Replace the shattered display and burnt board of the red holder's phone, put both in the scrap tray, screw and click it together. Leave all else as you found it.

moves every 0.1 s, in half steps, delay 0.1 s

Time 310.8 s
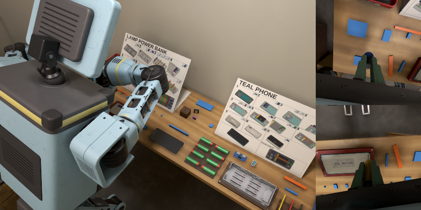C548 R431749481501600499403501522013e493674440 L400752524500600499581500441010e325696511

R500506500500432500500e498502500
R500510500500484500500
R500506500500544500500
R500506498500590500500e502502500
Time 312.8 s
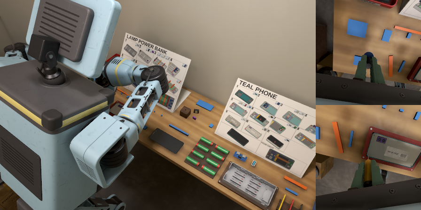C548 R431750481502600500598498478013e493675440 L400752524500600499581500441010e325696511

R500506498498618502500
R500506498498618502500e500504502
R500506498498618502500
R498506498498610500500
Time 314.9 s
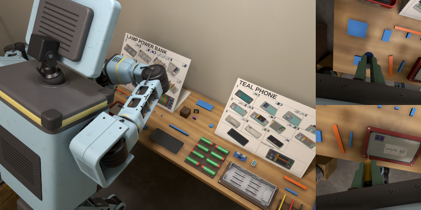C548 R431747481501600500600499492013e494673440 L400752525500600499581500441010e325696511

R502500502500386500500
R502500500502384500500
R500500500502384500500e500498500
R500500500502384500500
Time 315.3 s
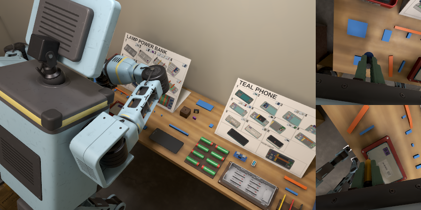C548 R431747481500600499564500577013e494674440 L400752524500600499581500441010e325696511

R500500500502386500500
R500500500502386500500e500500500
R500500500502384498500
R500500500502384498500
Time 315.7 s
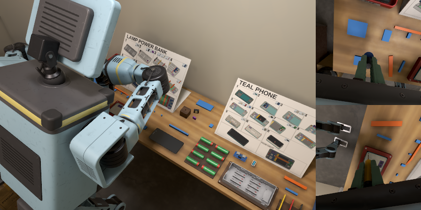C548 R431747481501600500484501599013e494674440 L400752524500600499581500441010e325696511

R498500500500384500500e498500502
R500500502500386500500
R500500502500384500500
R500498500502386500500e500498500
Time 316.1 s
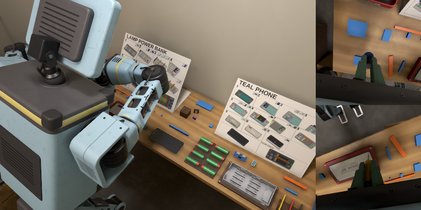C548 R431747481501600499415501552013e494675440 L400752524500600499581500441010e325696511

R500500498502392500500
R500500500500432500500
R498500500500474500500
hold
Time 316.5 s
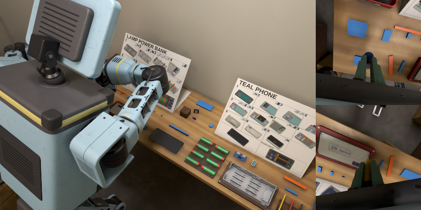C548 R431747481501600499400501493013e494674440 L400752524500600499581500441010e325696511

hold
R502508500
R502514500
R502512500
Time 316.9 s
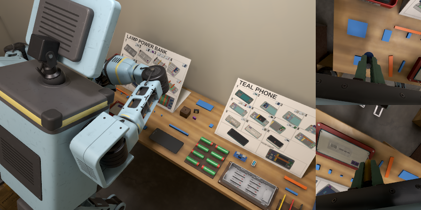C548 R431748481501600500400501492013e494675440 L400752524500600499581500441010e325696511

R500508500
R500506500
R500504500500506500500
R500504500500546500500e498498502
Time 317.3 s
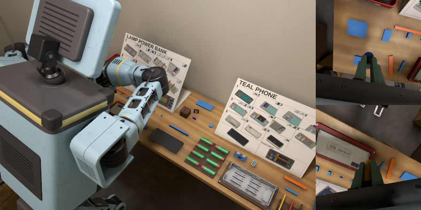C548 R431750481501600500400501492013e494676440 L400752524500600499581500441010e325696511

R502504502498590500500
R502504500498612500500e500500500
R502504498500616500500
R500504498500616498500
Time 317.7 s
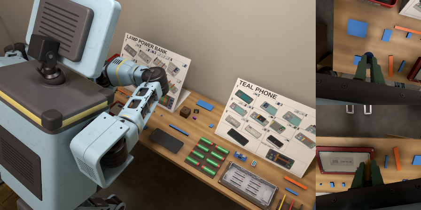C548 R431750481500600499416501554013e494676440 L400752524500600499581500441010e325696511

R502504500498616500500e498502502
R502504500498616500500
R502504500498618500500
R502504498498616500500e498500500
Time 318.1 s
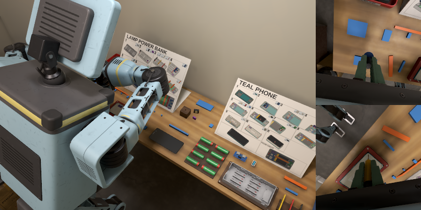C548 R431750481500600500476500597013e494676440 L400752524500600499581500441010e325696511

R502504498498616500500
R502504498498616500500
R502504498498616500500e500504502
R500504498498616500500
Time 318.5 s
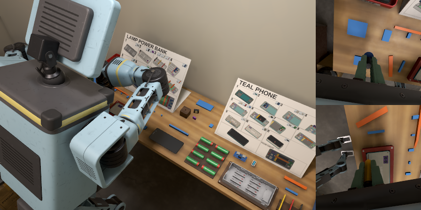C548 R431750481500600500566500575013e494677440 L400752524500600499581500441010e325696511

R500504500496616499500
R500504500496616499500e498502500
R500504498498616500500
R500504498498614500500
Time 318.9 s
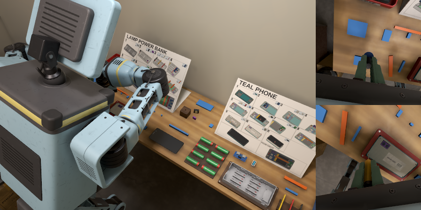C548 R431750481501600499600499499013e494677440 L400752524500600499581500441010e325696511

R500504498498616500500e500502500
R500504498498616500500
R500504498498616500500
R500504500498616500500e500504500
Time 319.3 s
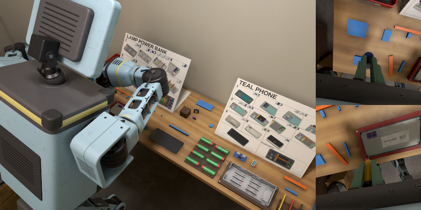C548 R431750481501600500573499431013e494678440 L400752524500600499581500441010e325696511

R500504500498608500500
R500504498500568500500
R500504498500526500500
hold
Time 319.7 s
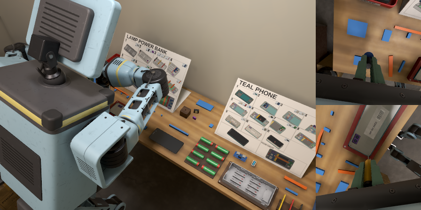C548 R431750481501600500509500400013e494678440 L400752524500600499581500441010e325696511

hold
R500498500
R500496498500490500500
R500496500500452500500
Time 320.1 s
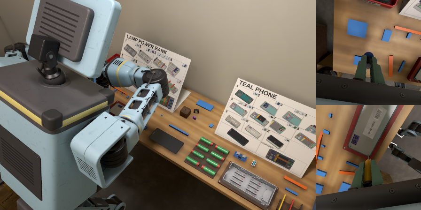C548 R431750481501600499510499401013e494678440 L400752524500600499581500441010e325696511

R500498500500410500500e498492500
R500498500500388500500
R500498498502386500500
R500502498500386500500e502498500
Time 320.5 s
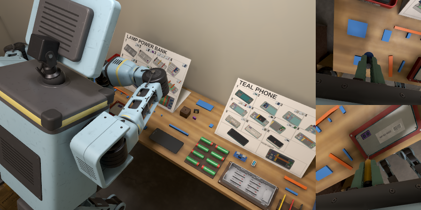C548 R431750481501600499575499434013e494678439 L400752524500600499581500441010e325696511

R500500500500384500500
R500500502500386500500e498494500
R502500500502386500500
R502500498502386500500
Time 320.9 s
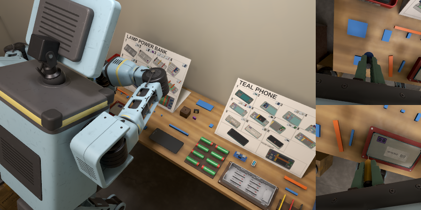C548 R431749481501600499600499502013e494677440 L400752525500600499581500441010e325696511

R500502498500384500500e500498502
R500498502500384500500
R500498500502384500500
R500498500502384500500e500494500
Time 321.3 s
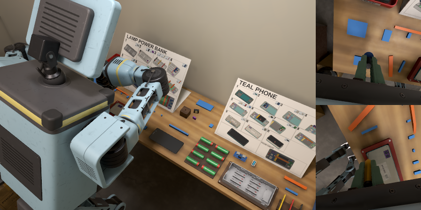C548 R431750481501600499564500577013e494677440 L400752524500600499581500441010e325696511

R502502500502386500500
R500500502502386500500
R498500502500384500500e496498501
R498500502500384498500
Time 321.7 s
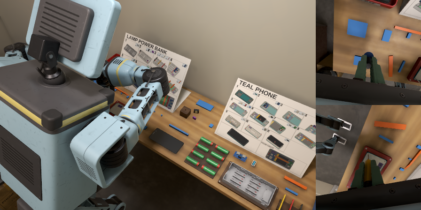C548 R431750481501600499473501596013e494676440 L400752524500600499581500441010e325696511

R500500500502384500500
R498500498502384500500e502498500
R500498500502384500500
R500500502500384500500e498496500
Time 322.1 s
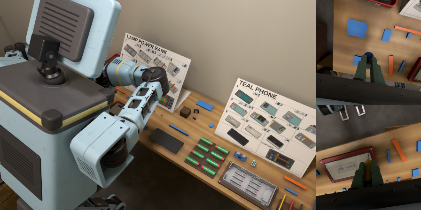C548 R431750481501600500415501552013e494676440 L401752524499600499581500441010e325696511

R500502502500392500500
R498506500500432500500
R498510498500484500500
R500506500500544500500e502500500
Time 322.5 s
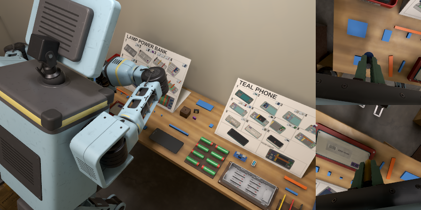C548 R431750481501600499400501494013e493676440 L400752524500600499581500441010e325696511

R502506500500590500500
R502506500500612500500
R502506500500618500500e502502498
R502504500500618500500
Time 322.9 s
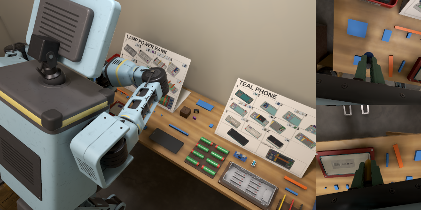C548 R431750481501600499422501563013e494677440 L400752524500600499581500441010e325696511

R502504500498618500500
R502504500498618500500e500502500
R502504500498618500500
R502504500498616500500
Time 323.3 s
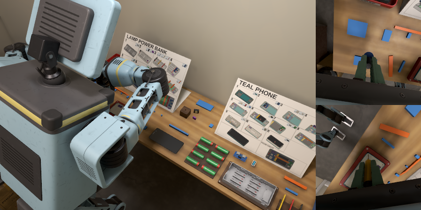C548 R431750481500600499497501600013e494677440 L400752524500600499581500441010e325696511

R502504498498618500500e500502500
R502504498498618500500
R500504498498618498500
R502504498498618500500e500502500
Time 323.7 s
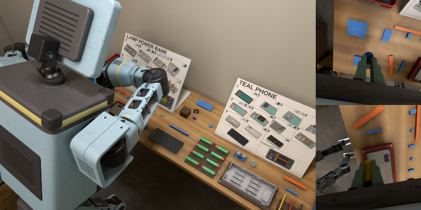C548 R431750481501600500574500568013e494678440 L400752524500600499581500441010e325696511

R502504498498616500500
R500504498498618500500
R500504498498618500500e498504500
R500504498498618500500
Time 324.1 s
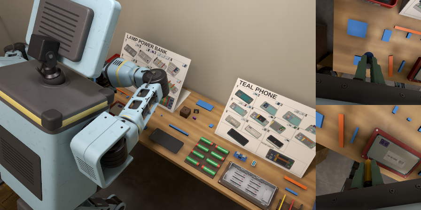C548 R431750481501600500600499500013e494678440 L400752524500600499581500441010e325696511

R500504498498618500500
R502504498498616502500e502506500
R502504500498616502500
R500504500498616500500
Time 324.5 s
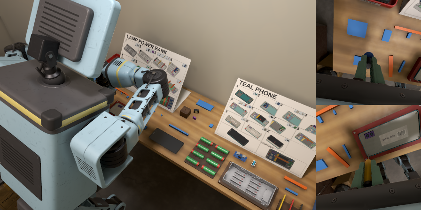C548 R431750481501600500565500424013e494679439 L400752524500600499581500441010e325696511

R500504500498610500500e498506500
R500504498500570500500
R500504498500526500500
hold
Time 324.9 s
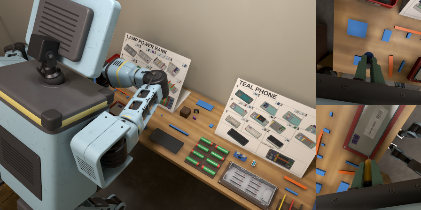C548 R431750481501600500509500400013e494680439 L400752524500600499581500441010e325696511

hold
R500500500
R500496500498494500500
R500494500500454500500
R500496500500410500500e502492500
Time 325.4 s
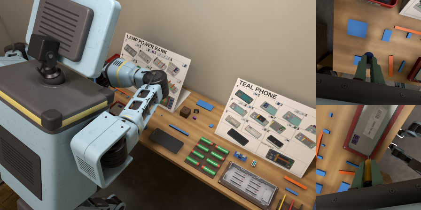C548 R431750481501600499514499401013e494679439 L400752524500600499581500441010e325696511

R502500500500388502500
R500500500500386500500
R500498498502386500500e500492500
R500500498502384500500
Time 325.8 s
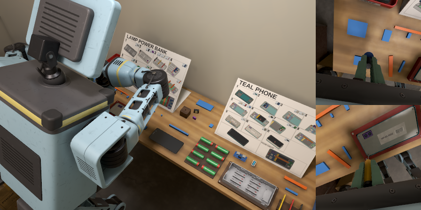C548 R431750481501600499581499442013e494678439 L400752524500600499581500441010e325696511

R502500500500384500500
R502500500500384500500e498496502
R500500500502384500500
R500500500502386500500
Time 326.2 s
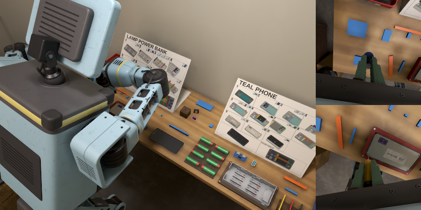C548 R431749481501600499597499524013e494678439 L400752524500600499581500441010e325696511

R500500500500386500500e498496502
R502500502500386500500
R500500500502386500500
R500500500502384500500e500494500
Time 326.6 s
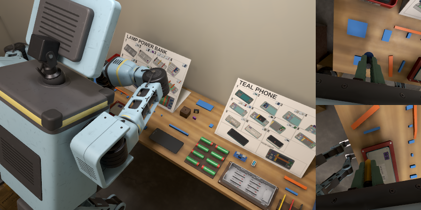C548 R431750481501600499546500589013e494678439 L400752524500600499581500441010e325696511

R500500500502384500500
R500500502500384500500
R500500502500384500500e498496502
R500500500502384500500
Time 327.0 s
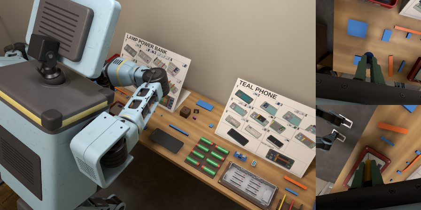C548 R431750481501600499463501593013e494677440 L400752524500600499581500441010e325696511

R500500500502386500500
R498500500502386500500e498496500
R498500500502386500500
R498500500502392500500
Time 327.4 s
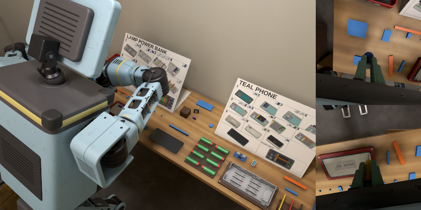C548 R431750481501600499406501533013e494676440 L401752524500600499581500441010e325696511

R500506500500432500500
R500508500500474500500
hold
hold
